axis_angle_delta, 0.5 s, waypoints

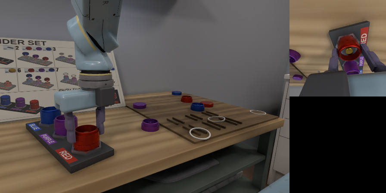R 445 315 51, 0 0 -100, -21 98 0, 51. Base. Camera 73 430 206, 83 -51 -21, -52 -85 2

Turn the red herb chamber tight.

position: -0.6 -0.2 -0.1; rotation: -0.02 -0.02 -1.00 23.1; gripper: 4.2
base: 0.0 0.0 0.0
